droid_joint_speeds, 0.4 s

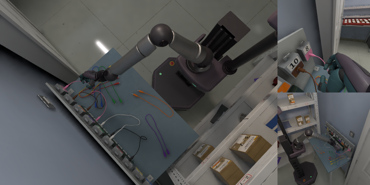R joints 47 46 24 87 83 -22 -30, 646 -357 231, 63 8 -77, 6 -100 -6, 8, tips 17 30 106, 18 64 108, 6 43 73, -10 40 66, -22 39 59. Torso joints 746. Base. Camera 570 37 1497, -10 -11 -99, -74 68 0

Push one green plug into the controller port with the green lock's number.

[0.65, 0.24, 0.61, 0.54, -1.75, 0.00, 0.69, 0.91, 0.000, 0.000, 0.000, 0.000, 0.000, 0.000, 0.000, 0.000, 0.000, 0.000, 0.000, 0.000, 0.000, 0.000, 0.000, -0.001, -0.001, 0.000, -0.001]
